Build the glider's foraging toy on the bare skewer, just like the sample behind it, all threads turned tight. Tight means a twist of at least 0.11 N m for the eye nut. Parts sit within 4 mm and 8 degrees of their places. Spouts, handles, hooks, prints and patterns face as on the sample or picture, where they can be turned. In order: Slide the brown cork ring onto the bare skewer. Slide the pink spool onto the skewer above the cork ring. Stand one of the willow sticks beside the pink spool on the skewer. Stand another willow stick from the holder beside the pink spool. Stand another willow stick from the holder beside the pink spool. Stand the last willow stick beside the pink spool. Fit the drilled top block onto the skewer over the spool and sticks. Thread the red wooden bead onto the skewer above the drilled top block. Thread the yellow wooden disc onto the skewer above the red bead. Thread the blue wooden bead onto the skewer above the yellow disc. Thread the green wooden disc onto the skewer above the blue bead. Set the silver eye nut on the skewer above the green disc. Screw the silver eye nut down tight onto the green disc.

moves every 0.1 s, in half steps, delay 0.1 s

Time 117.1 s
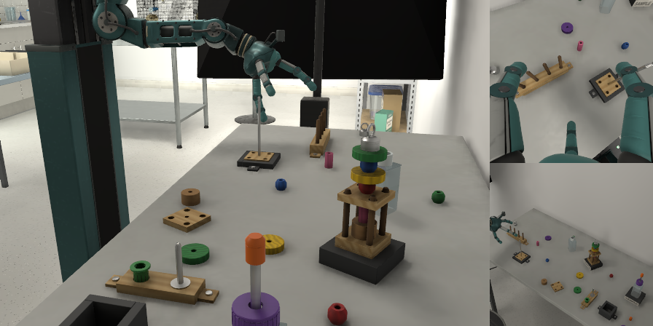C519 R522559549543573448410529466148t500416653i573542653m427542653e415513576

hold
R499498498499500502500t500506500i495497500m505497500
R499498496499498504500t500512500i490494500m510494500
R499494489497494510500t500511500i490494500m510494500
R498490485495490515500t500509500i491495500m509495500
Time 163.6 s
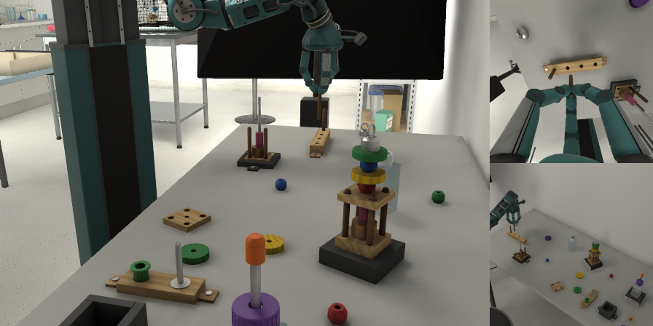C519 R545553552500600500419500442004t500490652i508505652m490506652e467507552

R438484458500534500500
R434482455499536502500
R435482453499538502500
R434482455499538502500
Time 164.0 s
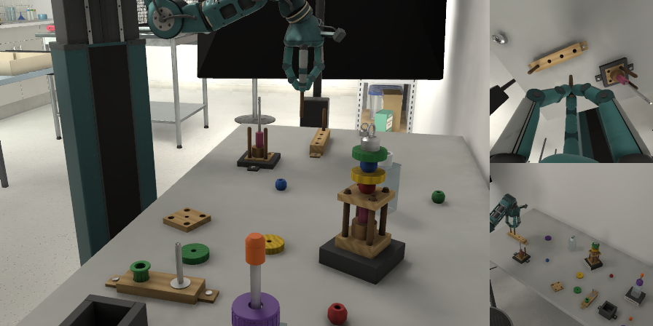C519 R532549544500600500407500463004t500490652i508505652m490506652e456511552

R432484454500538500500
R432482454500538500500
R434482455499538502500
R434482455499538502500
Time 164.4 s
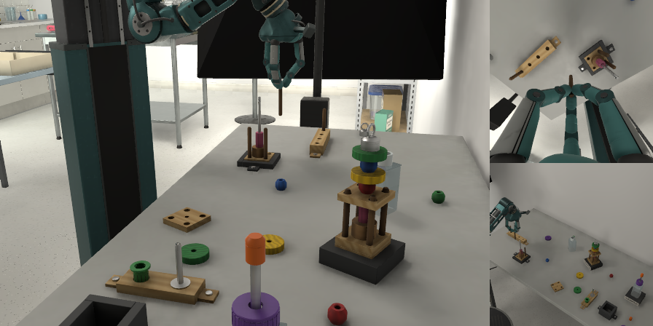C519 R518546534501600501400501490004t500490652i508505652m490506652e444513553

R436490455499536502500
R445518460499530502500
R459550471499524502500
R476574484
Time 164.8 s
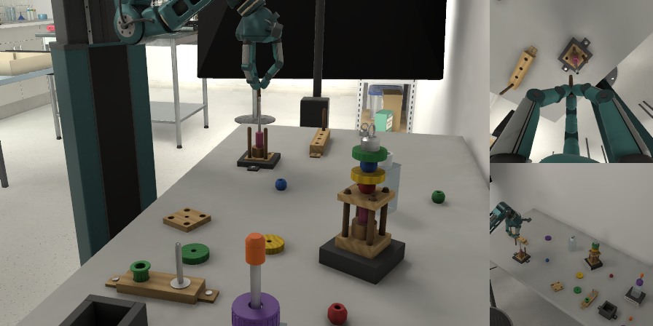C519 R506547526500600501401500514004t500490652i508505652m490506652e436514555

R491580495
R500564500498500499500
R502542501
R500520500
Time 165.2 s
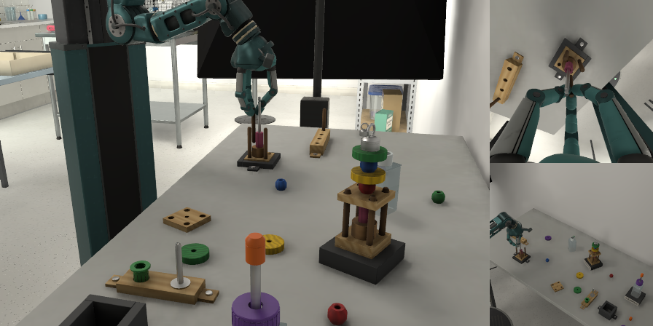C519 R504561525500600500402500518004t500490652i508505652m490506652e430514558

hold
hold
R500506500
R500514500
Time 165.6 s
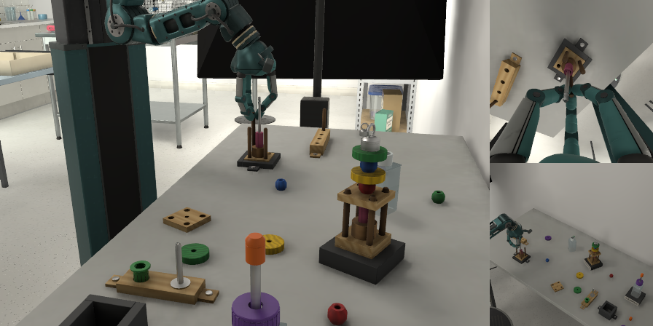C519 R504562524500600500402500518004t500490652i508505652m490506652e429514558

R500518500
R500518500
R500516500
R500516500
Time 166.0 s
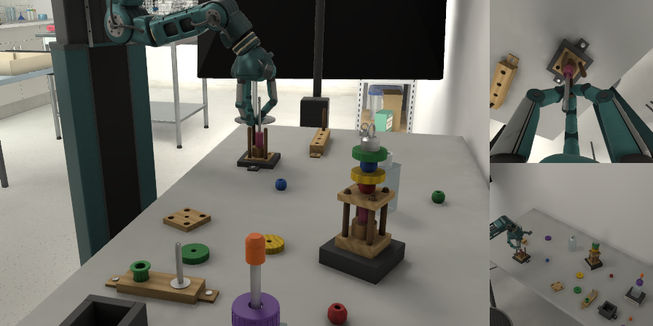C519 R504566525500600500402500518004t500490652i508505652m490506652e429514559

R500514500
R500512500i489494493
R500508500
hold
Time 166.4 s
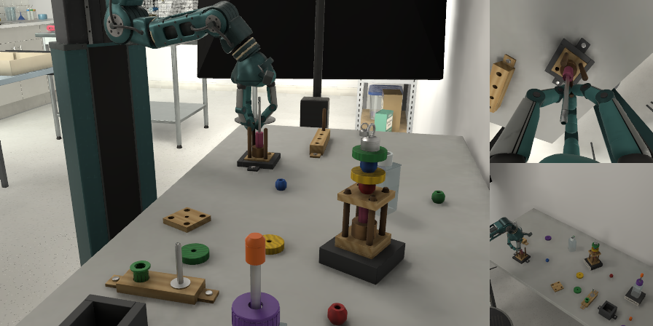C519 R504569525500600500402500518004t500490652i508505652m490506652e429514559

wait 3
Rt500504498i493496496m506496497
R500502500t500501500i499499500m501499500
Rt500499500i501500500m499500500
Rt500498500i501501500m499501500
Rt500498499i502501499m498501499
R502496499t500497500i502501500
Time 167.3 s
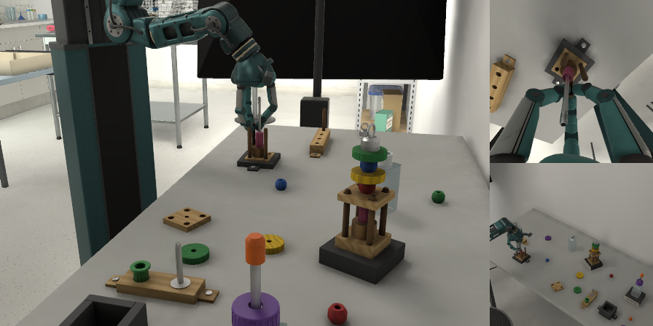C519 R504569525500600500402500518007t500489652i510506653m488507652e428514559

R502482501t500494500i506503500m495503500
R500468500m496502501
R500442500
R500418500t500498500
